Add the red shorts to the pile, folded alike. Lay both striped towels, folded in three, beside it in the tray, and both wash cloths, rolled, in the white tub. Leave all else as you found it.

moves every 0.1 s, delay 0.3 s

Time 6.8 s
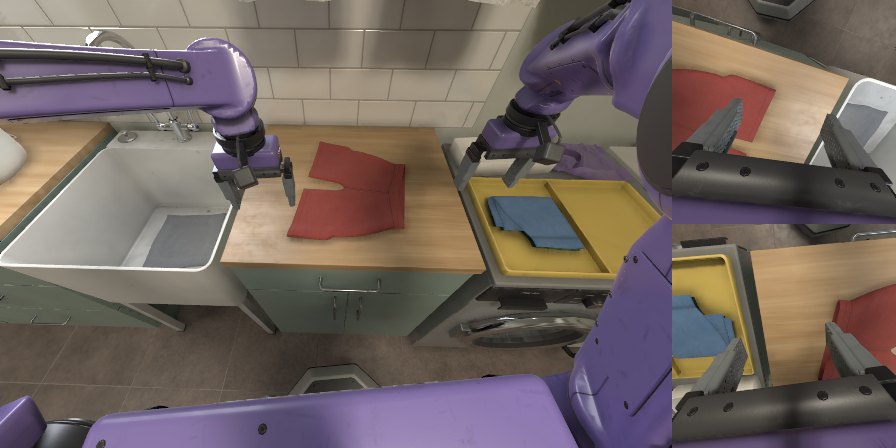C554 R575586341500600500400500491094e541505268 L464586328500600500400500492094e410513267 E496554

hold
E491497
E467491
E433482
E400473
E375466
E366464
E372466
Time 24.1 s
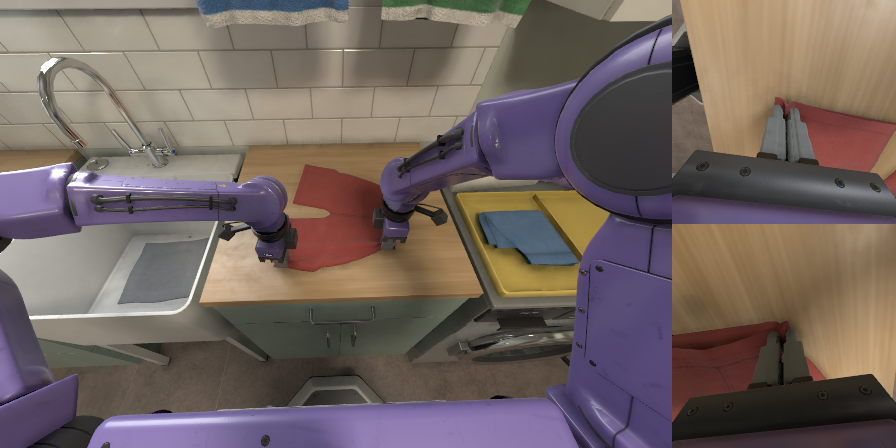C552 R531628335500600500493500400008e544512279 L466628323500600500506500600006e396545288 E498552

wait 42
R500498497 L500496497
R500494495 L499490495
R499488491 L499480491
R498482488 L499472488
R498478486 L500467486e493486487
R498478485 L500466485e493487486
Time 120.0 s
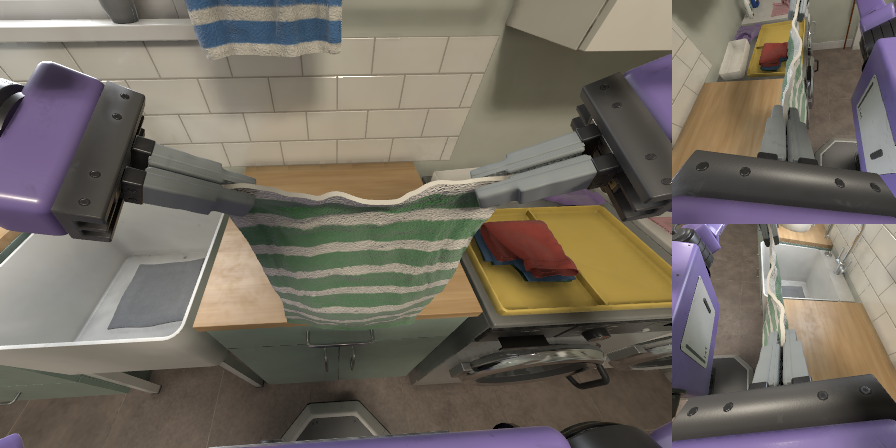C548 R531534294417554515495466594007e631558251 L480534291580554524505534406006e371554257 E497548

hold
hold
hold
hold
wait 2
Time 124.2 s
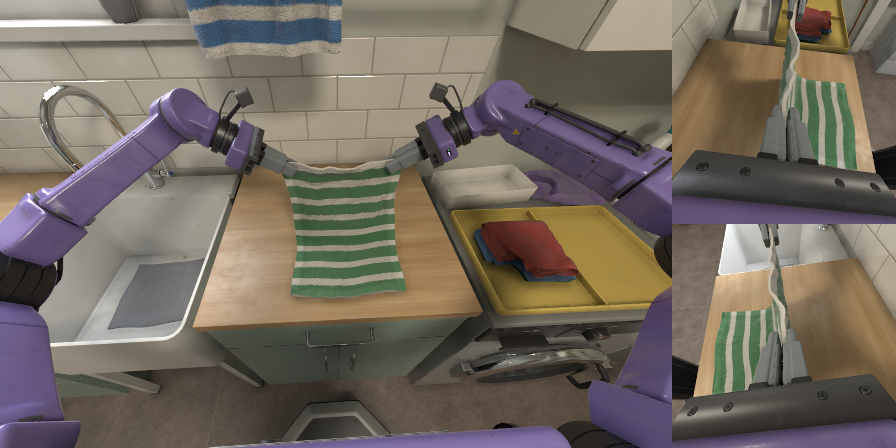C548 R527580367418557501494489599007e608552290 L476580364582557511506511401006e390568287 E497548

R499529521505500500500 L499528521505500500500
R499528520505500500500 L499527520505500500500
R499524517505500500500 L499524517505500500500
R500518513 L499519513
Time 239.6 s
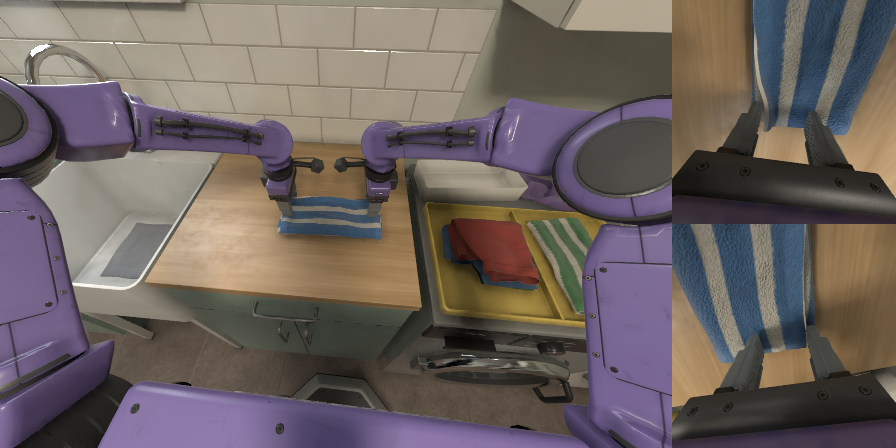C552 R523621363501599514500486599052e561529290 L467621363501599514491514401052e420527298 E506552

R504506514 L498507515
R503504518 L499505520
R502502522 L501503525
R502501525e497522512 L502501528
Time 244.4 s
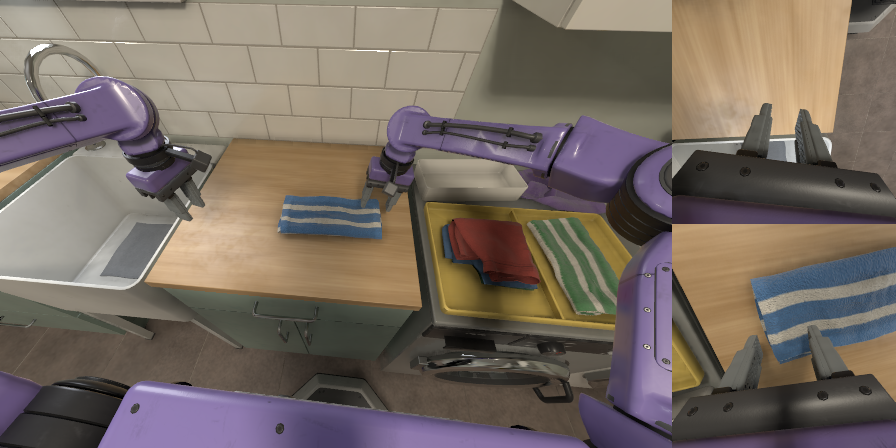C552 R524614357484599502402483506055e585540292 L422596335500600500467500405030e379534263 E506552

R501510500
R501518501
R502522501
R502525501
R502525501
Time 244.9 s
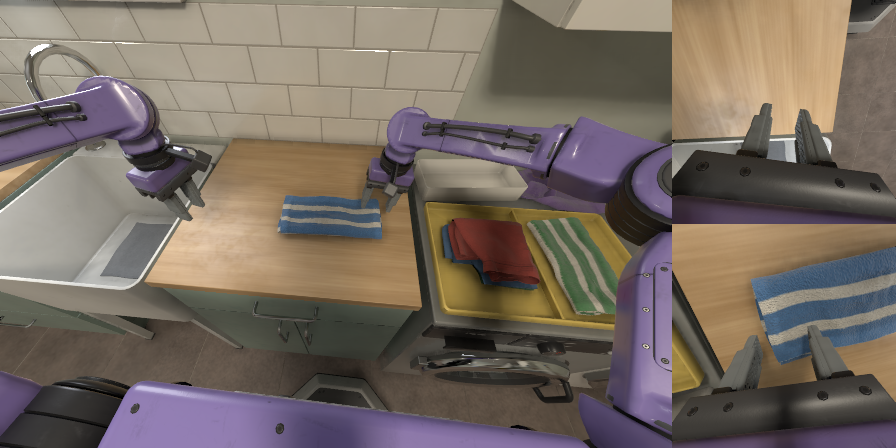C552 R525616357484599502402483506055e585541292 L422596336500600500468500405030e379534263 E506552

R502523500500499500500
R502518500
R501511500
hold
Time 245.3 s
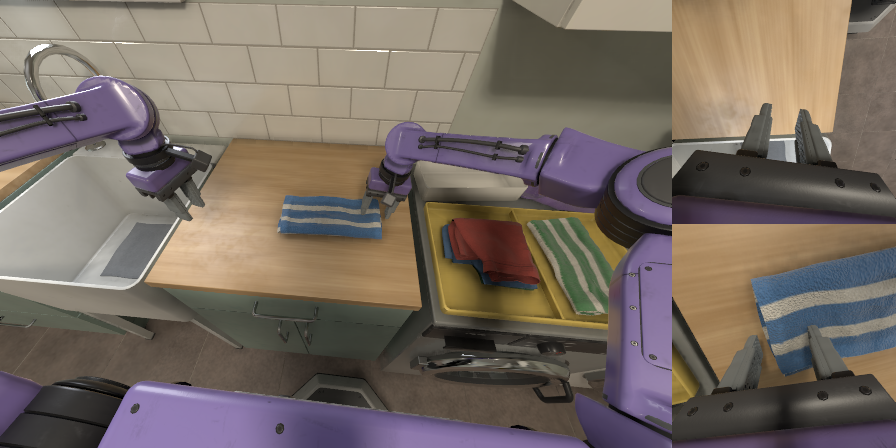C552 R525625357484599502402483506055e584544294 L422596335500600500468500405030e379534263 E506552

R500503500
hold
hold
R499503500500500500494
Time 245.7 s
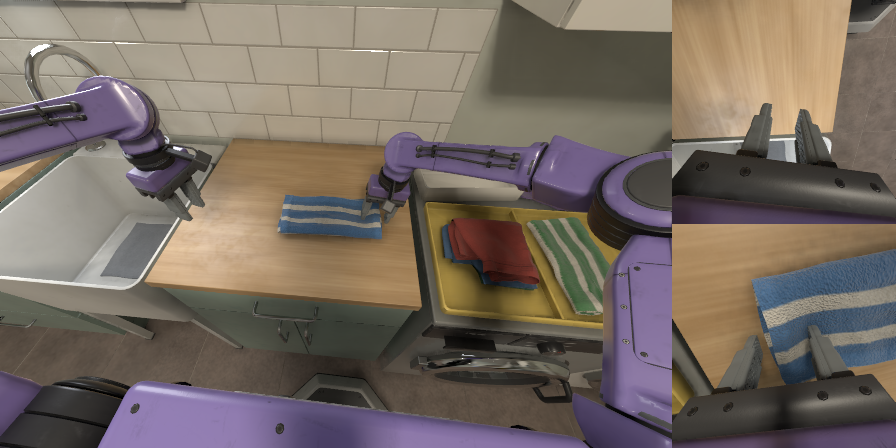C552 R525627358484599502402483505055e584545295 L422596336500600500468500405030e379534264 E506552

R498502500500500500488
R497502501
R496501501500500501493
R495501501500500502500
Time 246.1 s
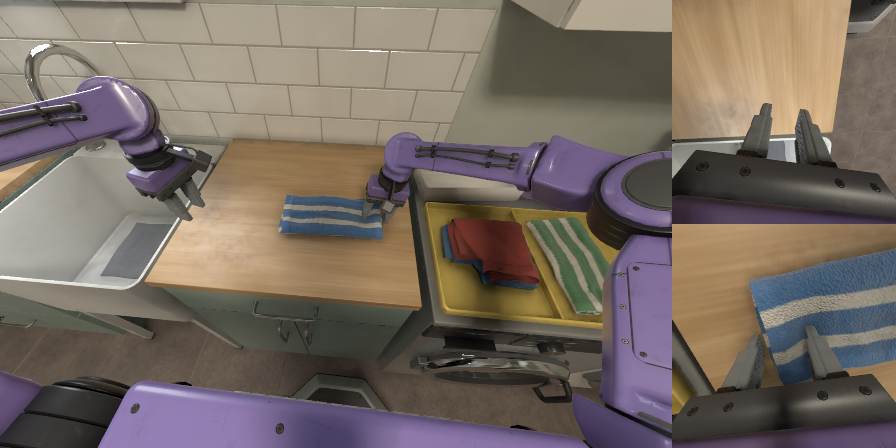C552 R525628357484599502401484505044e584545295 L422596336500600500468500405030e379534264 E506552

R495501500500500503494e504505501
R495501500500500503500
R496501500500500504494
R495501500500500504500
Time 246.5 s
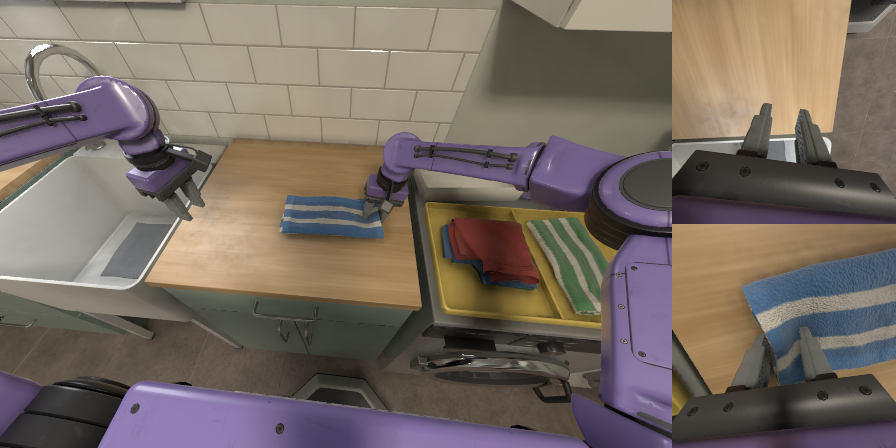C552 R524628358481598502402481505031e584546295 L422596336500600500468500405030e379534264 E506552

R495501500500500504494
R495501500500500504500
R496501501500500503493
R495501501
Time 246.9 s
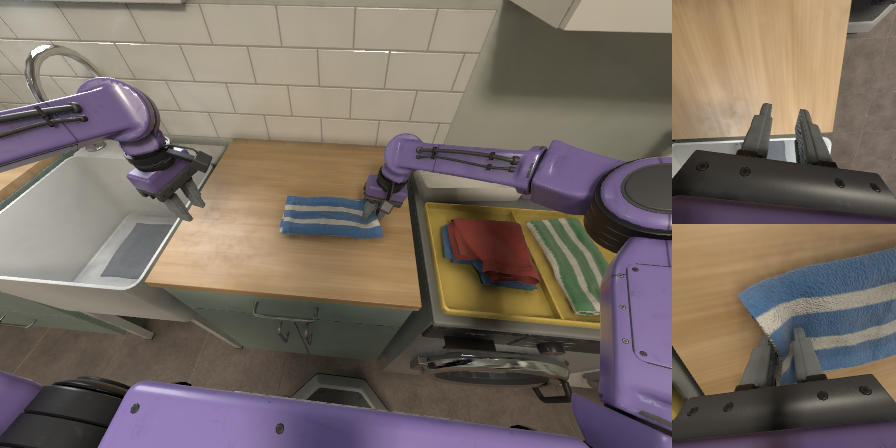C552 R522628358477597502403477505020e585547295 L422596336500600500468500405030e379534264 E506552

R495501500500500501500
hold
hold
R499501500500500500496
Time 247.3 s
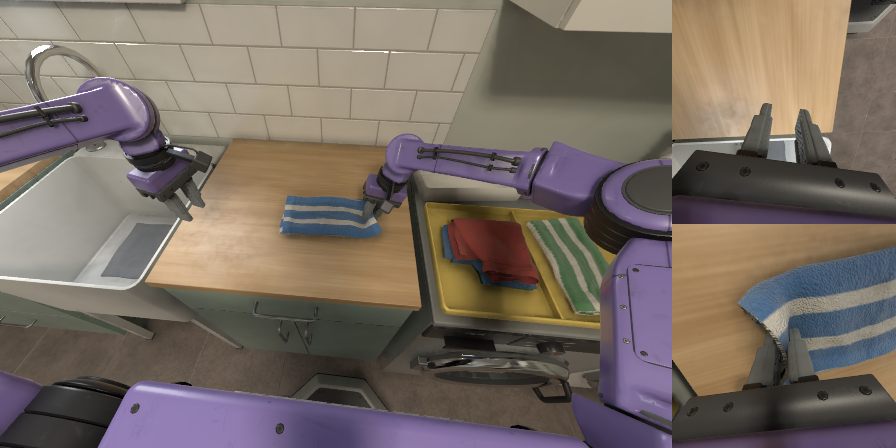C552 R521627358475597503403475505015e586548295 L421596336500600500468500405030e379534264 E506552

R499501500500500500490
R499501500500500500493
R499503500500500500495
R499503500500500500495
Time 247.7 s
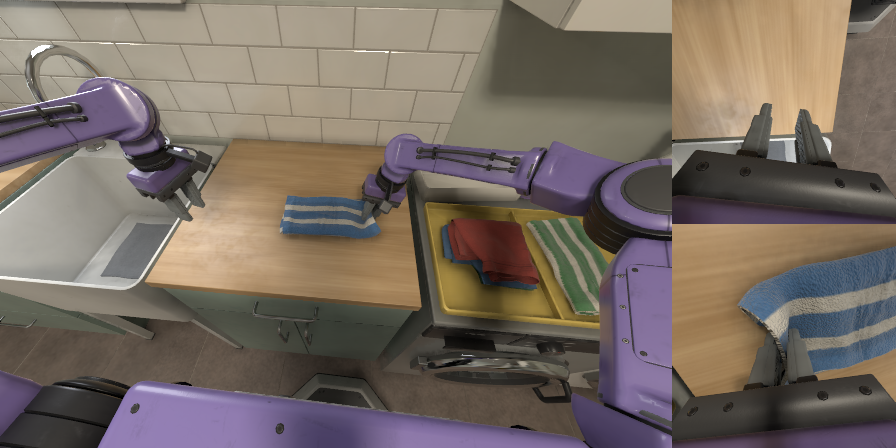C552 R521627358475597503403474505010e586548295 L421596336500600500468500405030e379534264 E506552

R499502500500500500495
hold
hold
hold
R500503500
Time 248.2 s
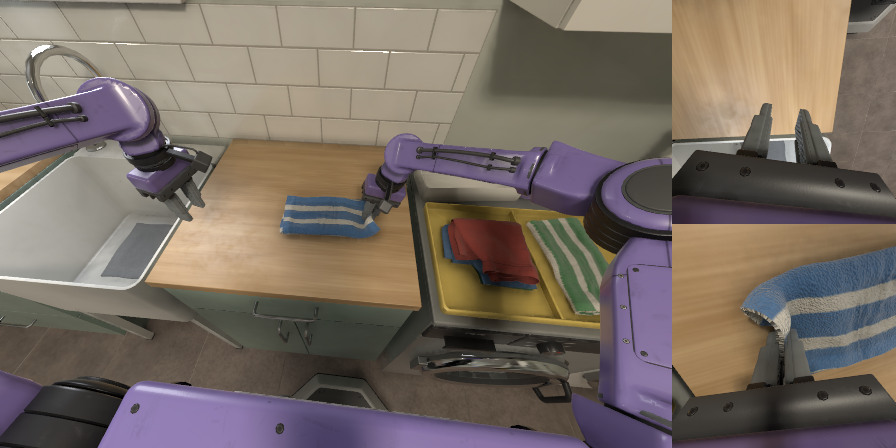C552 R520627358475597503403475505009e586548295 L422596336500600500468500405030e379534264 E506552

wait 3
R498498500499500501500
R497493500499500502500
R496486500500500503500
R495480501500500503500
R495475500501500504500
R495473500500500504500e505495496
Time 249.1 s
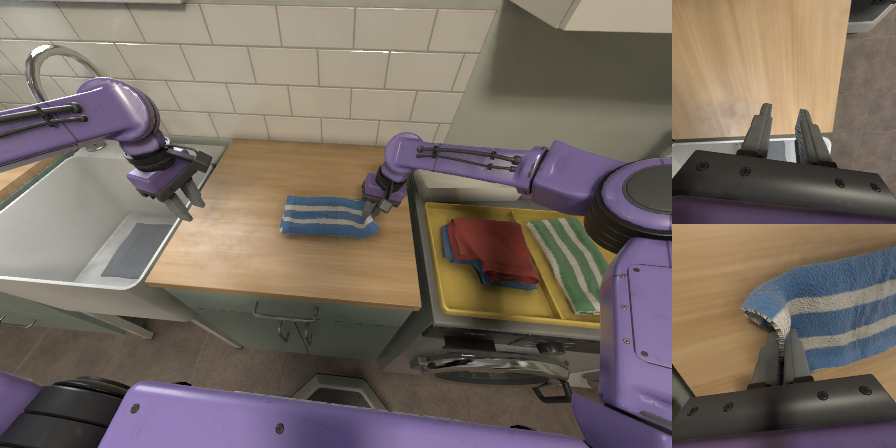C552 R520626358474596503404474505009e586547295 L422596336500600500468500405030e379534264 E506552

R495473500500500504500
R495474501500500504500 L500500500
R496477501500500504500
R496482500
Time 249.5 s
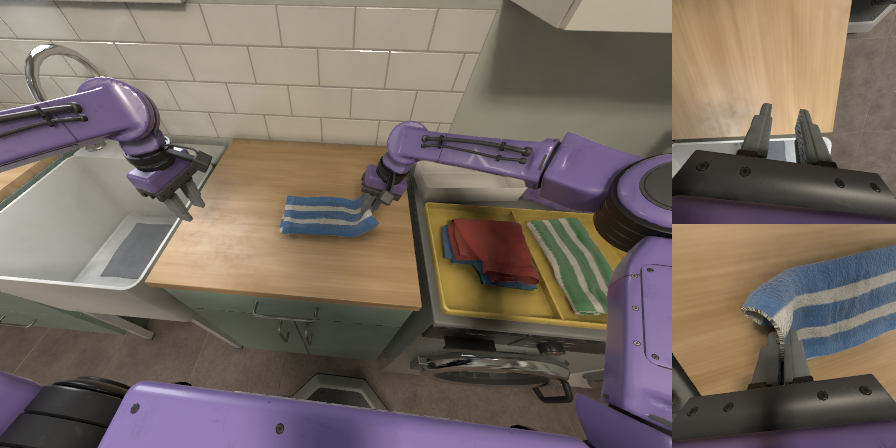C552 R518617358470595503405469505009e587545293 L422596336500600500468500405030e379534264 E506552

R497488500500500503500
hold
hold
R500500500
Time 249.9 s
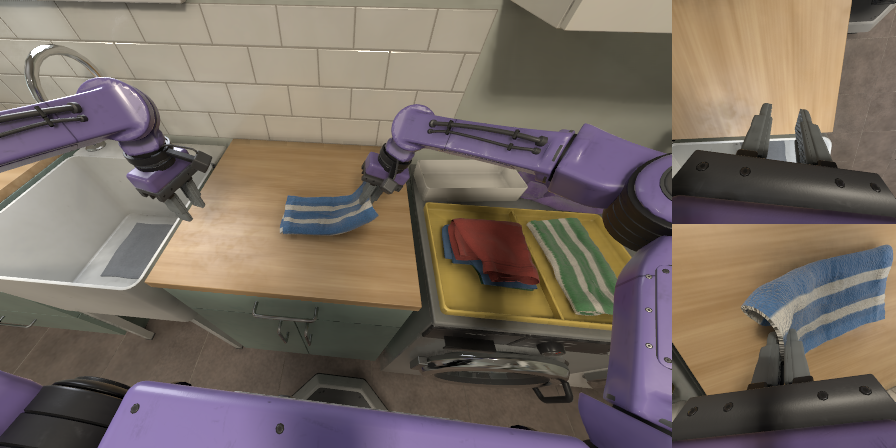C552 R517611358467594503406467505009e587543292 L421596336500600500468500405030e379534263 E506552

hold
hold
R498492500500501500500
R496482500500502500500
R494470500500504500500
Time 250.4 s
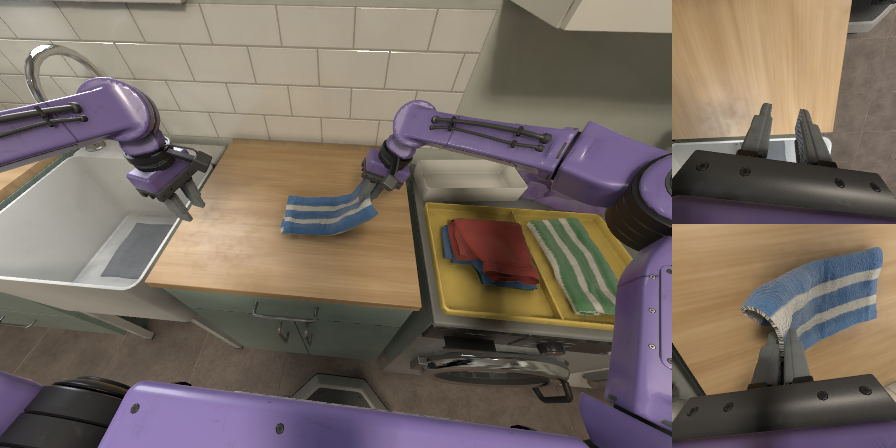C552 R517610358466594503406466505009e588543292 L421596336500600500468500405030e379534263 E506552

R493462499500504500500e495485494
R494457499500505501500e494484494
R495455500499505501500e494485493
R497455500499505501500e493484493
